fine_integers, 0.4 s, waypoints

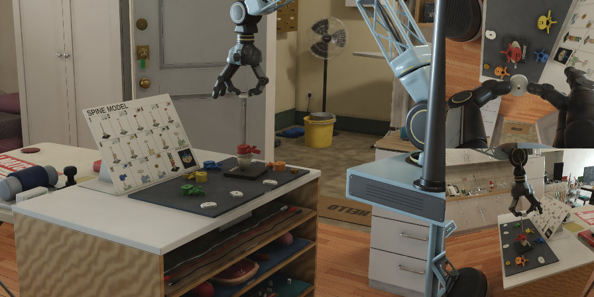R 792 40 289, 2 1 -100, 89 46 2, 27, tips 0 -27 158, 30 95 177, 0 23 160, -30 95 176. Base. Camera -864 1511 638, 75 -62 -24, -64 -77 0
79159,4038,28949,16295,26652,272,2664,0,-2710,15807,3034,9519,17652,0,2284,16043,-3034,9488,17590,0,0,0

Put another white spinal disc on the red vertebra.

77266,5962,28229,16784,25780,1376,1191,0,-2028,15484,3034,9510,17659,0,1186,15543,-3034,9462,17601,-16,0,0
